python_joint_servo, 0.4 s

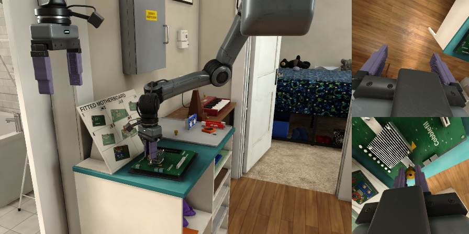R joints 21 4 -38 66 -61 -72 -143, 416 -37 859, 0 0 -100, -84 54 0, 21. L joints 127 63 -133 105 -77 13 128, 450 419 1219, 0 0 -100, 0 -100 0, 94. Torso joints 630. Base. Camera 65 946 1321, 23 -93 -28, -97 -24 0
right.servo_j([0.365, 0.073, -0.660, 1.159, -1.056, -1.253, -2.493])
right.gripper.move(0.021)
left.servo_j([2.211, 1.094, -2.323, 1.829, -1.338, 0.226, 2.226])
left.gripper.move(0.094)
torso.move(0.630)
base.move(0.000, 0.000, 0.000)

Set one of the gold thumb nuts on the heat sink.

right.servo_j([0.371, 0.078, -0.679, 1.146, -1.033, -1.234, -2.502])
right.gripper.move(0.016)
